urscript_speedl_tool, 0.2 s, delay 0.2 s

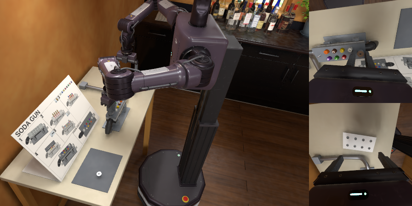R -107 795 1207, 0 100 0, 97 0 -23, 110. L -154 832 868, 0 100 0, -41 0 -91, 27. Base. Camera 1812, 6 66 75, 100 -9 0

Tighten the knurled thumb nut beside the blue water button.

speedl(in_tool([0.000, 0.000, 0.000, 0.00, 0.00, 0.00]), a=5) # right
rq_move(1) # right
speedl(in_tool([0.000, 0.001, 0.003, 0.00, 0.02, -0.02]), a=5) # left
rq_move(255) # left
set_base([0.000, 0.000, 0.00])
